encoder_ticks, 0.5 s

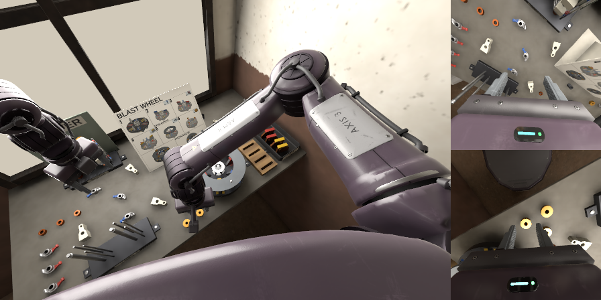R joints 91 0 -120 103 -60 -6 11, 323 37 845, 0 0 -100, -1 100 0, 42. L joints 122 60 -131 112 -72 9 12, 437 306 985, 0 0 -100, 81 -59 0, 78. Torso joints 778. Base. Camera 126 -13 1477, 55 -12 -83, -21 -98 0
3080,2048,681,3220,1363,1982,2169,42,3433,2725,552,3323,1232,2151,2188,78,778,0,0,2048

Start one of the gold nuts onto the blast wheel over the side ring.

3045,2035,654,3184,1386,1961,2149,42,3433,2725,552,3324,1232,2151,2188,78,778,0,0,2048
